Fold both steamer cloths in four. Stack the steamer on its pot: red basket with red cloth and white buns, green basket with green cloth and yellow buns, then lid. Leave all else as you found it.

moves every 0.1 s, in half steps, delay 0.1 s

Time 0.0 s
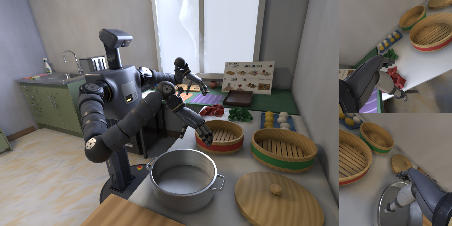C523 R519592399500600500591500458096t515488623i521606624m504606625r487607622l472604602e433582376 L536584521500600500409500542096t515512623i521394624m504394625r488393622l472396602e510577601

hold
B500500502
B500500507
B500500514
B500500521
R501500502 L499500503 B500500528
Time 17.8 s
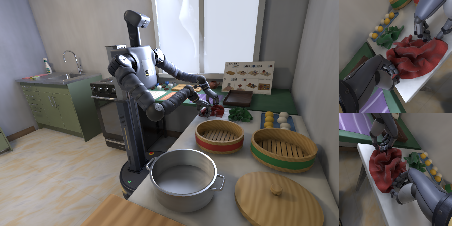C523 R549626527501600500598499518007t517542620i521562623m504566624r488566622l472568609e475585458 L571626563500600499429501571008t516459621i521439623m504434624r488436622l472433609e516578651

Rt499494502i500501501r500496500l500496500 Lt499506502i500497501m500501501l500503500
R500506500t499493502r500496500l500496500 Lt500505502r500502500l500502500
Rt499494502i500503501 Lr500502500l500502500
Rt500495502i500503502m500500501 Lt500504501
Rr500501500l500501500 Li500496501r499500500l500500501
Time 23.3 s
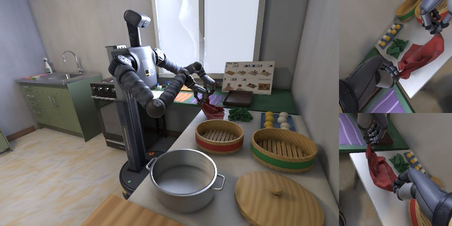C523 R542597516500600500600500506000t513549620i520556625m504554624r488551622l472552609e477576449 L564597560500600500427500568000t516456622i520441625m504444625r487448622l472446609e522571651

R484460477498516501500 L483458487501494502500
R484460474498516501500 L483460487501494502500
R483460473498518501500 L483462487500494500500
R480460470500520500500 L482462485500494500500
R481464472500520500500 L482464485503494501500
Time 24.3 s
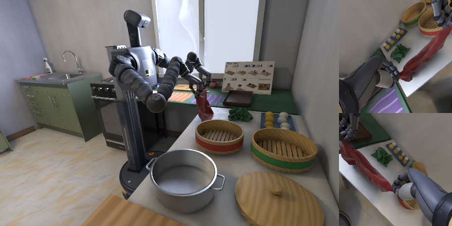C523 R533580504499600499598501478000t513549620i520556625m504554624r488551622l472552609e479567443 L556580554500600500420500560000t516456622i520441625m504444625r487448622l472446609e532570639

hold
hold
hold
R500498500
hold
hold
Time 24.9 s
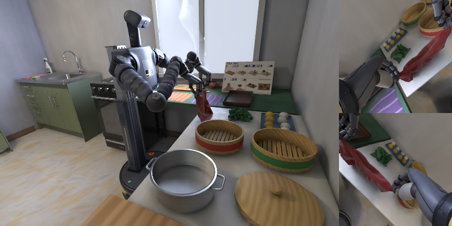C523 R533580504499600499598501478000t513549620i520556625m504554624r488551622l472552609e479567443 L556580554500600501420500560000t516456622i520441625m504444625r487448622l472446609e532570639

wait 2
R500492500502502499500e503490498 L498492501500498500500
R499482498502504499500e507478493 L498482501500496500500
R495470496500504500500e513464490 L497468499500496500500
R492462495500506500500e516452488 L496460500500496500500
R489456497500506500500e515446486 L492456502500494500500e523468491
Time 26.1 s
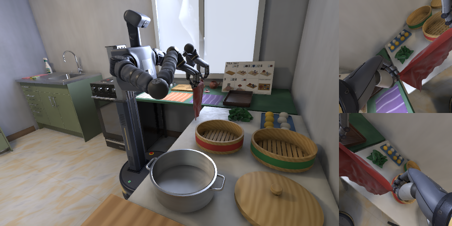C523 R529565504500600501596500471000t513549620i520556625m504554624r488551622l472552609e484546438 L552565555500600500416500555000t516456622i520441625m504444625r487449622l472446609e540557638

R472490508e503470493 L477490509500500500500e500472516
R467492511e504464495 L472492512e498468524
R463494513e504460495 L471494513e497468525
R466496514e503462498 L471496513e496478516
R471498511e504468500 L476498510e496490509
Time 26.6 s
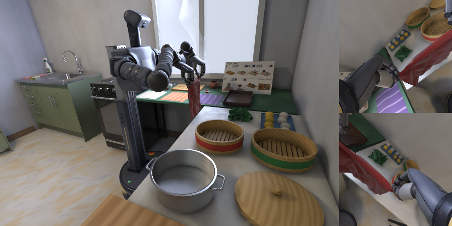C523 R521563506500600501596500471000t513549620i520556625m504554624r488551622l472552609e485537437 L546563558500600500416500554000t516456622i520441625m504445625r487449622l472447609e539550643

R479500508e503478501 L485500507
Re501486502 L493500504
L498500501
hold
hold
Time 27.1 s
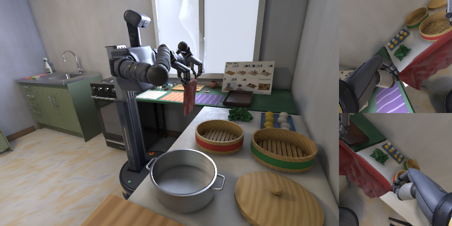C523 R517563508500600501596500471000t513549620i520556625m504554624r488551622l472552609e485534437 L543563559500600500416500554000t516456622i520441625m504445625r487449622l472447609e539550644

hold
hold
hold
hold
hold
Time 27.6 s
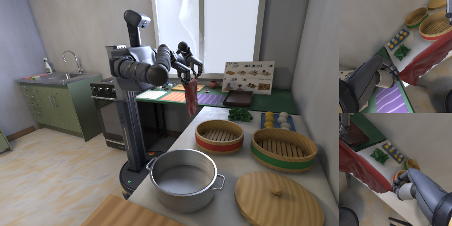C523 R517563508500600501596500471000t513549620i520556625m504554624r488551622l472552609e485534437 L543563559500600500416500554000t516456622i520441625m504445625r487449622l472447609e539550643

hold
hold
hold
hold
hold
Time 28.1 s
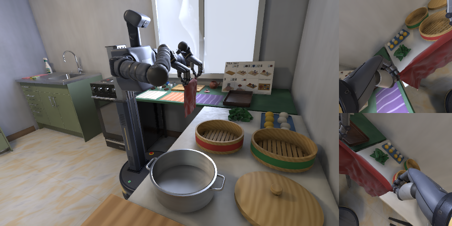C523 R517563508500600501596500471000t513549620i520556625m504554624r488551622l472552609e485534437 L543563559500600500416500554000t516456622i520441625m504445625r487449622l472447609e539550643

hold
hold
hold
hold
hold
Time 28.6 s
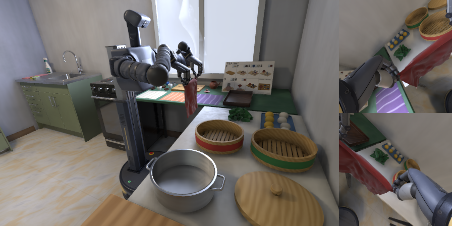C523 R517563508500600501596500471000t513549620i520556625m504554624r488551622l472552609e485534437 L543563559500600500416500554000t516456622i520441625m504445625r487449622l472447609e539550643

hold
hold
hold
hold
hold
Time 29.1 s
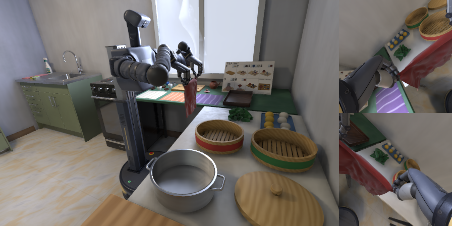C523 R517563508500600501596500471000t513549620i520556625m504554624r488551622l472552609e485534437 L543563559500600500416500554000t516456622i520441625m504445625r487449622l472447609e539550643

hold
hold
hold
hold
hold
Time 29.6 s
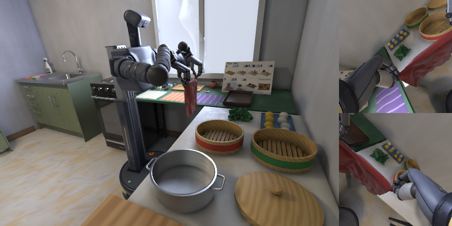C523 R517563508500600501596500471000t513549620i520556625m504554624r488551622l472552609e485534437 L543563559500600500416500554000t516456622i520441625m504445625r487449622l472447609e539550643

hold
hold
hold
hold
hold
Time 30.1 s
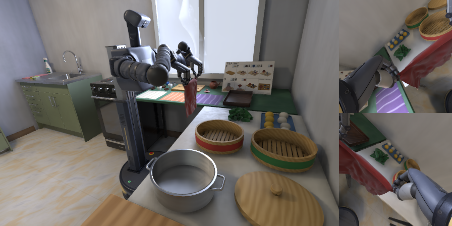C523 R517563508500600501596500471000t513549620i520556625m504554624r488551622l472552609e485534437 L543563559500600500416500554000t516456622i520441625m504445625r487449622l472447609e539550643

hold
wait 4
R500506500498500501500 L501506502502500503500
R503516501499500503500e498494497 L504516502503500505500
R505526501501500506500e493484493 L507526503504500507500
R508532502502500508500e492482491 L509534504506500510500
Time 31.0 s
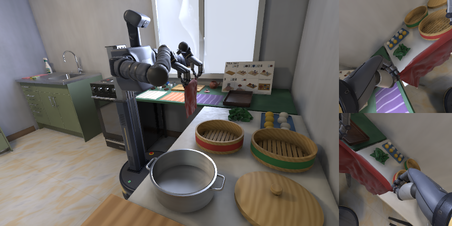C523 R518565508499600501596501471000t513549620i520556625m504554624r488551622l472552609e485533436 L543565559497600502416497554000t516456622i520441625m504445625r487449622l472447609e538551644

R511540503501500509500e497490495 L509540504507498512500
R511546503502500511500e498506497 L510546505506498510500
R513548502504500510500e497518499 L510548505505500509500
R513548502502500508500 L513548506504500507500
R513550502502500508500 L511548507
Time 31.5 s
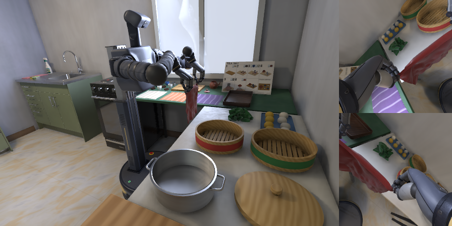C523 R520576509490599503595510471000t513549620i520556625m504554624r488551622l472552609e484535436 L545576561488599507417486553000t516456622i520441625m504445625r487449622l472447609e536555646

R515550502502500508500 L511548507504500502500
R515550502501500506500 L511548507
R514550501501500506500 L512548504501500502500
R514548496 L513548502
R515548493 L513548499
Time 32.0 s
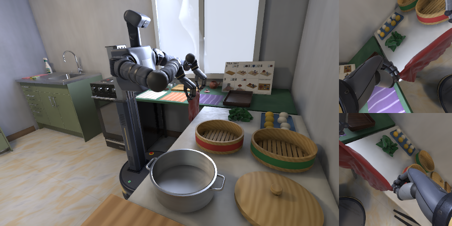C523 R524589509484599504594517471000t513550620i520556625m504554624r488551622l472552609e484542437 L548589562485598509417482553000t516456622i520441625m504445625r487449622l472447609e532559649

R515548491498500497500 L514548496498500497500
R519550489499500494500 L517548494497500495500
R522550489499500494500 L521548492496500493500
R522548489498500492500 L523546491496500493500
R523542488498500492500 L527542491498500492500
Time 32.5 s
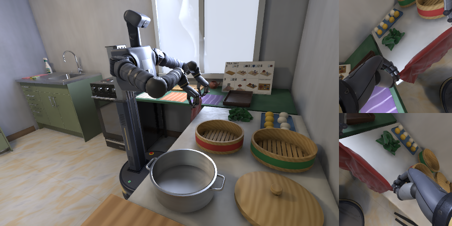C523 R529602507487599503595514471000t513550620i520556625m504554624r488551622l472552609e482549437 L553602560488599507417486554000t516456622i520441626m504445625r487449622l472447609e529564650

R526538484498500492500 L529536489496498490500
R529530482498500492500 L530528488495498491500
R532526483498500492500 L534524486496500493500
R535522481498502492500 L539520483496500493500
R540520478498500492500 L542520481496500493500
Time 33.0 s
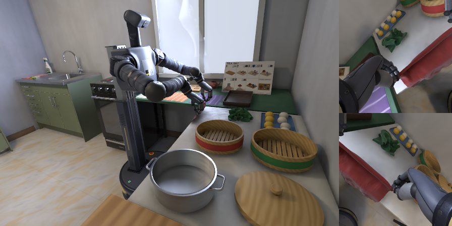C523 R537611504493600502596507471000t513549620i520556625m504554624r488551622l472552609e480553437 L561611556494600504416493554000t517456622i520441626m504445625r487449622l472447609e528568647

R545518477498500492500 L545516482496500493500
R546516476498500492500 L547514481496500493500
R546512476499500494500 L549510480496500493500e513504478
R546506476497500495500 L549506480497498495500
R546500476 L547498481
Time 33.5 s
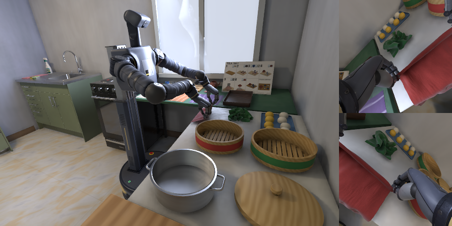C523 R548615498499600500596501471000t513549620i520556625m504554624r488551622l472552609e481554438 L573615551499600501416498554000t517456622i520441626m504445625r487449622l472447609e531570641

R545494477e509488504 L545492482
R543484478e510482501 L545484482499500498500
R540478480e510480501 L543476483
R535474481 L538472486
R532472483 L532470487
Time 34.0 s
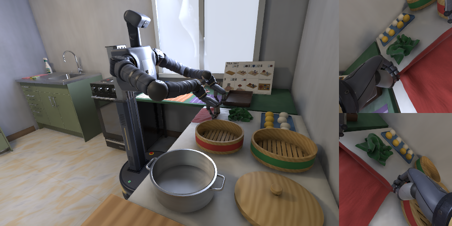C523 R559612493500600499596500471000t513549620i520556625m504554624r488551622l472552609e484550439 L584612546499600500416499554000t517456622i520441626m504445625r487449622l472447609e535569634

R522478486 L525476492
R515482491 L520480495
R510490494 L511488498
hold
hold
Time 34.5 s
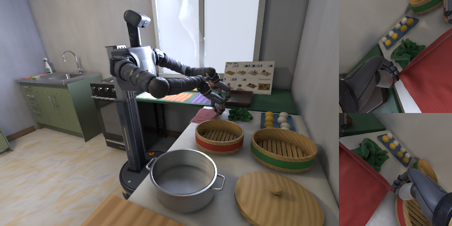C523 R564608491500600499596500471000t513549620i520556625m504554624r488551622l472552609e485548439 L588608544499600500416499554000t517456622i520441626m504445625r487449622l472447609e537568632

hold
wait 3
R502498496 L504496500
R506498494 L508496498
R510500494502502499500 L513496494
R514500492 L517496494
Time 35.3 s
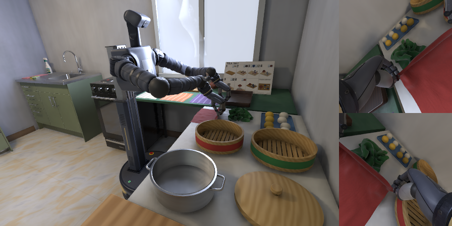C523 R565607490500600499596500471000t513549620i520556625m504554624r488551622l472552609e485549440 L589608543499600500416499554000t517456622i520441626m504445625r487449622l472447609e538568630

R520498490 L521496492
R522498489 L523494491501500497500
R520498490 L520494490
R516498492 L519496493
R513498494 L515496493
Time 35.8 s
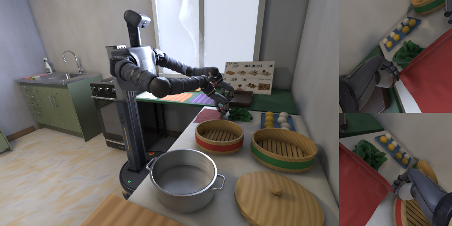C523 R570607488500600500596500470000t513549620i520556625m504554624r488551622l472552609e487548441 L594607541500600500416500554000t517456622i520441626m504445625r487449622l472447609e540568627

R510498496 L511496495
R505498497
hold
hold
hold
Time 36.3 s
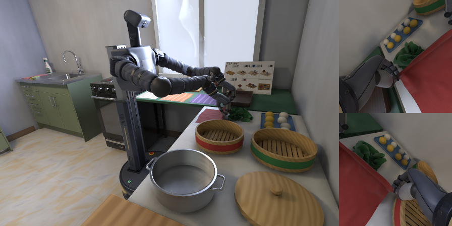C523 R572607488500600500596500470000t513549620i520556625m504554624r488551622l472552609e487548441 L596607540500600500416500554000t517456622i520441626m504445625r487449622l472447609e540568625

hold
R496500500 L497500502
R490500504 L491500505
R485500507 L484500508
R482500509 L480500510
R477500509e492496491 L477500512t502476488
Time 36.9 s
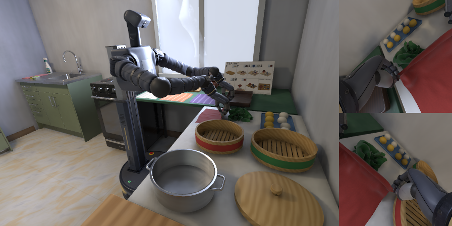C523 R569607489500600500596500470000t513549620i520556625m504554624r488551622l472552609e486549441 L593607541501600500416500554000t517456622i520441626m504445625r487449622l472447609e539568628

R474500511500498500500e492496491 L474500511498500501500
R472500512e493498493 L472502512
R472502512 L472502512m501508496
R474502511 L472502512
R474502511 L474504511i500519493
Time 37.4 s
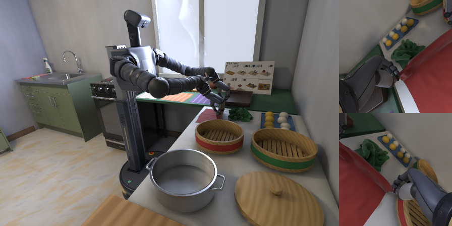C523 R562607492501600500596499471000t513549620i520556625m504554624r488551622l472552609e484549439 L586607545500600499416501554000t517455622i520441626m505445625r487449622l472447609e536568633

R472504512 L474506511
R475508513 L475506513
R474512511 L473510514t502475487r500501500
R474514511 L474514511l500501500
R476516510 L476516510e492498517
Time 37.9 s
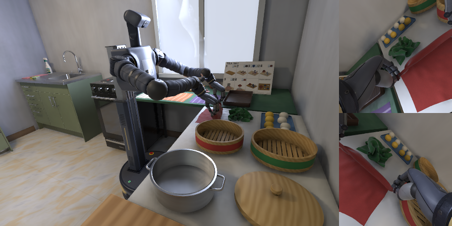C523 R555610495501600500596499471000t513549620i520556625m504554624r488551622l472552609e482551438 L579610548500600499416500554000t517456623i522441626m505445625r487450622l472447609e533569638

R476516510 L476516510
R477516509t506519490 L478516511
R478518511 L478518511
R480520510e498506501 L480518510
R480520510 L482520509
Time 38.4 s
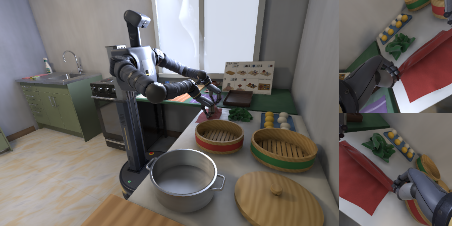C523 R549615498500600500596500471000t513549620i520556625m504554624r488551622l472552609e481554438 L573614550500600499416500554000t517456623i522441626m505445625r487450622l472448609e530570642

R484518508 L484520508
R485518507 L485518507
R489514505501500502500 L489514505
R492510502 L492512502
hold
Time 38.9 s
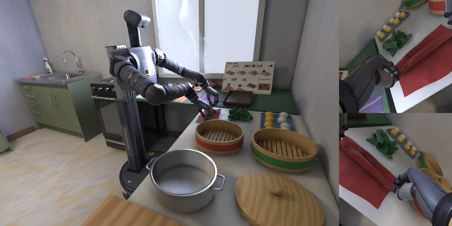C523 R546619500500600500596500471000t513550620i520556625m504554624r488551622l472552609e480556438 L570619552500600500416500554000t517456623i522441626m505445625r487450622l472448609e528571644

R498502501 Lm500509496
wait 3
R498500501 L498500501
R495502503 L495502503
R491504505500502500500 L494504506500498500500
R488504507499504498500 L493504507
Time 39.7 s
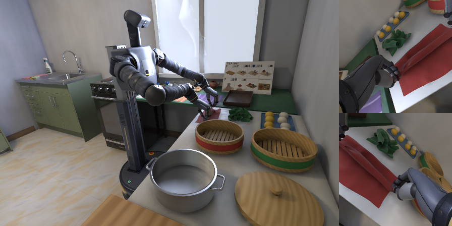C523 R545619500500600500596500471000t513550620i520556625m504554624r488551622l472552609e480557438 L569619552500600500416500554000t517456623i522441626m505445625r487450622l472448609e528571644

R486504508499506498500 L491504508500496500500
R485506509 L488504507500496500500
R485506509500504500500 L489506509500496500500
R485506509500504500500 L489506509500496500500
R486506508498504501500 L489506509502496499500
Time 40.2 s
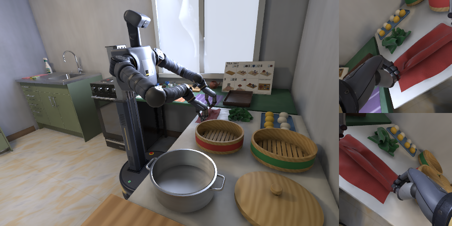C523 R542621503501600500595499467000t513550620i520556625m504554624r488551622l472552609e480560440 L567621554500600499414500551000t517456623i522441626m505445625r487450622l472448609e526572646

R488506507498504501500 L490504506503496501500
R490504506500504500500 L493504504
R493502504 L497502502500498500500
hold
R497500499 L498500501
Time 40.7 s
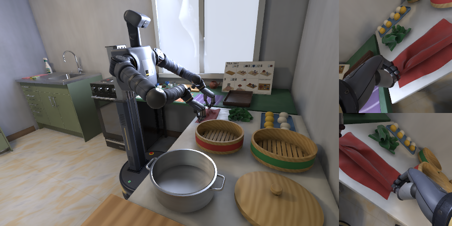C523 R539622504501600500594499465000t513550620i520556625m504554624r488551622l472552609e480561441 L565622556500600500413500548000t517456623i522441626m505445625r487450622l472448609e525572647

hold
hold
R500500500
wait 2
R500502500 L503502501
R502506499 L504506500
R502508499 L506506499
R500506500e503496501 L504506500
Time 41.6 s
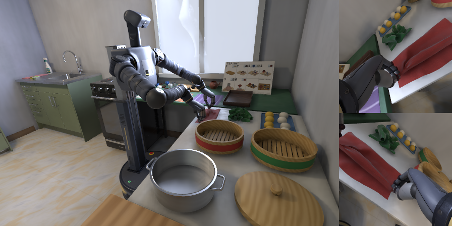C523 R539622504500600500594499465000t513550620i520556625m504554624r488551622l472552609e480562441 L565622556500600500413500548000t517456623i522441626m505445625r487450622l472448609e525573647

R500506500 L504506500
L503506501
R501504497
R501504497 L501502502
R499504498 L501502502
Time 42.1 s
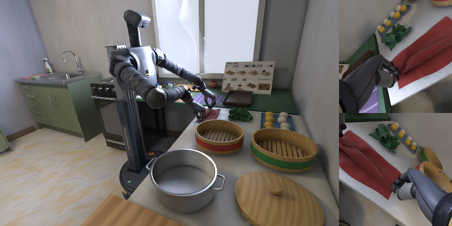C523 R539624504500600500594500465000t513550620i520556625m504554624r488551622l472552609e480561441 L566624555500600500413500548000t517456623i522441626m505445625r487450622l472448609e525573646

L501502502
Rt505512495i500488495m501496499r500501500l500502500 Lt500482492i499515494m500506497r500498500l500498500
R497500499t503497501i501497498m500502500r500506500l500506500 Lt499498499i499506498m499500499r500494500l500494500
R496500500t502485504i501503500m500506501r500507499l500507500 L497500502t498509501i499499499m499495500r500493500l500491500
R494500501t502484504m500505501r500507500l500506500 L495500503t497510502r500492500l499493500
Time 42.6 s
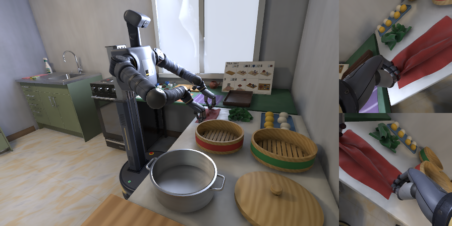C523 R539624504500600500594499465000t513545622i522557625m504556624r488556621l472557609e480562441 L566624556500600500412500548001t517458623i521442625m504443625r487445622l472442609e525573646

R494500501t502481503i499507500m500507501r500508500l500507500 L495500503t497514501i500494500m500492500r500492500l500493500
R494500501t501492501i500504500m500503500r500505501 L497500502t499507500i500496500m500496500l501495500
R494500501t500494500i500506500m500506500r500507500l500508500 L496498500t500506500i500494500m500494500r500493500l501493500
R494498501t500498500i500503500m500504500r500504500l500505500 L494498501m500497500r500496500
R496498500t500495500i500506500m500506500r500506500l500507500 L495498503t500505500i500494500m500495500r500494500l500494500
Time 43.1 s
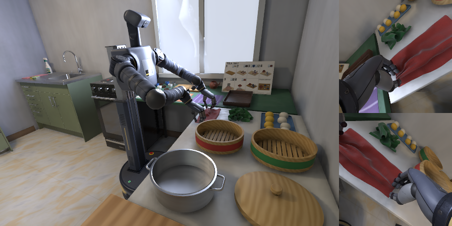C523 R537624504500600500594499465021t515529624i521565625m504565625r488566622l472567609e480562441 L565624556500600500413500548022t515471624i521435625m504435625r487434622l472432609e524573647

R496496500t500497500i500503500m500503500r500503500l500503500 L498498504t500504500
R496496498t500494500i500506500m500506500r500506500l500506500 L498496504t500506500i500495500m500494500r500494500l500495500
R496496498 L498496504l500496500
R499496498 L498496501
hold
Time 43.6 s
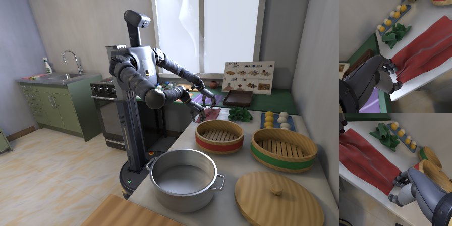C523 R536623504501600500594499465035t515522624i521572625m504572625r488572622l472574609e479562440 L564623557500600500412500548034t515478624i521429625m504428625r487427622l472426609e524572648

hold
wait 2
R499494498 L500494500
R499488498 L501488502
R498480497 L502480503
R500474496 L502474503
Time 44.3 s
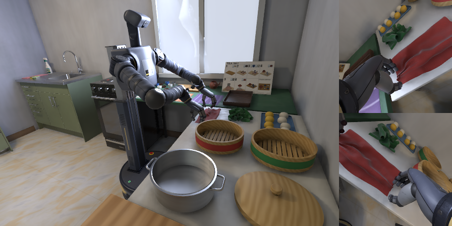C523 R536622504500600500594500465035t515522624i521572625m504572625r488573622l472575609e479561439 L564622557500600500412500548035t515478624i521429625m504428625r487427622l472426609e524571649

R499468494 L502468503
R499466494e504476491 L502464503
R499462494 L502464503
R499462494 L503464505
R499466494 L503466505
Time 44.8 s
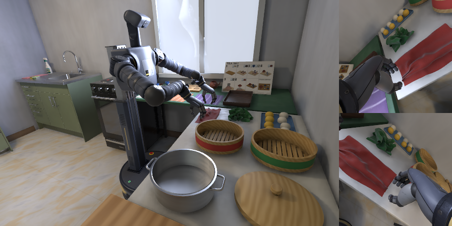C523 R536613502501600500594499465035t515522624i521572625m504572625r488573622l472575609e479555437 L565613558500600500412500548035t515478624i521429625m504428625r487427622l472426609e526568650

R499472494 L502470503
R500478496 L501478502
R499484498 L501486502
L500492500e504490502
R500498500
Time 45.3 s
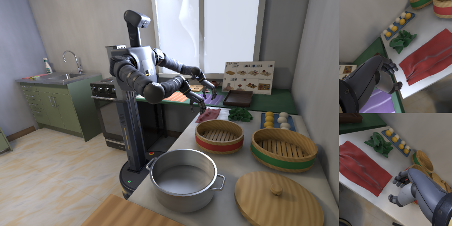C523 R536607501501600500594499465035t515522624i521572625m504572625r488573622l472575609e479553436 L566607559500600500412500548035t515478624i521429625m504428625r487427622l472426609e527565650

hold
hold
R507504503500502500500r500499500l500499500 L502504496m500501500r500501500l500501500
R511506507t500502500r500498500l500498500 L504508491500498500500t500499500i500499500m501500500r500502500l500502500
R519512512501504502500i500498500m500498500 L505512485498494501500t501495499i500501500m500501500
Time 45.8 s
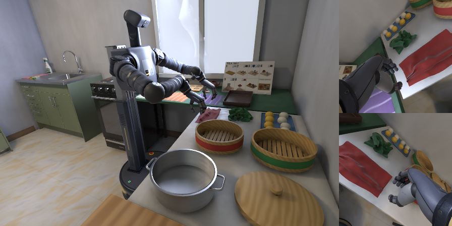C523 R537607502500600500593500464035t515522624i521572625m504572625r488572622l472574609e480553437 L566607558500600500412500548035t515478624i521429625m504428625r487428622l472426609e527566649

R524516513501506502500t500503500i500497500m500497500r500498500l500498500 L507516481498494501500t500497500i500502500m500503500r500502500l500502500
R527522514500508500500t500506499i500498500m500499500 L509522480500494500500t501493499i500503500m500502500
R526526512500506500500t500502500i500498500m500497500r500498500l500498500 L507526481500494500500t500499500m500503500r500502500l500502500
R521530511500504500500t500504499m500499500 L505530485500494500500t500497500m500501500r500502500
R514530508500504500500t500508498i500495499m500497499r500498500l500498500e510512517 L504530488t500491498i500505499m500503499l500502500
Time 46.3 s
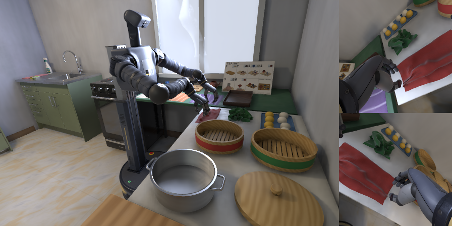C523 R544613505499600500591501459027t515527624i521569625m504568625r488569622l472571609e484557443 L568613554499600500410500543026t515473624i521431625m504431625r487431622l472429609e528571644

R508532505t500501500i500499500m500499500e505512511 L503532493t500500501i500501500m500501500
R504534502t500504500i500498500m500498500e500514507 L501534497t500495499i500504500m500503500
R500534500t500495502i500501501m500500501e498512504 L500534500t500506502i500499501m500500501
R499530498t500496501e497512502 L498530501
R500524500 L500524500t500505501
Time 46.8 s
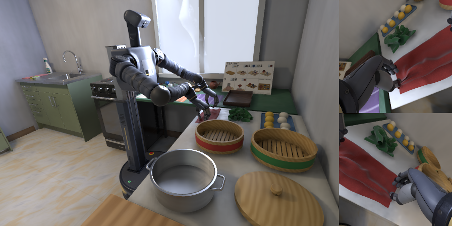C523 R545622506499600500591501458024t515528625i521567626m504567626r488568622l472570609e485561445 L568622553499600500409500543023t515472624i521434625m504433625r487432622l472430609e527574643

R498516501 L499516498
R500508500 L500508500
hold
hold
hold
L500500500500498500500
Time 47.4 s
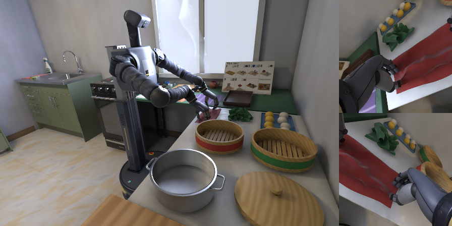C523 R545624506499600500591501458026t515526625i521567626m504567626r488568622l472570609e484562445 L568624553499600500410500543026t515473625i521433625m504433625r487432622l472430609e526575642

R499502498
L499502498
L499504498
L500504500
R500502500 L500504500
